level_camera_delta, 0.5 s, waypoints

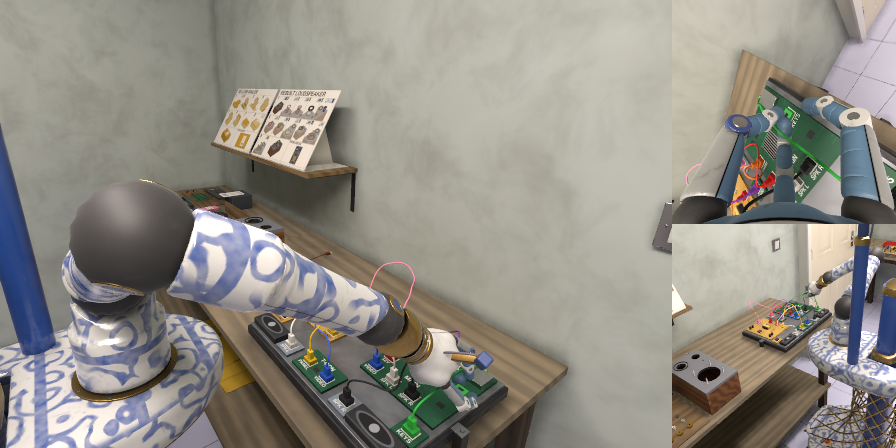R 233 461 534, 67 67 32, -60 74 -30, 16, tips 0 -8 147, 28 16 146, -6 5 146. Base. Camera 588, 1 33 95, 100 -2 0

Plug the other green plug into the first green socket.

R505499502501500498497t500500500i496497501m500498499 B500500500
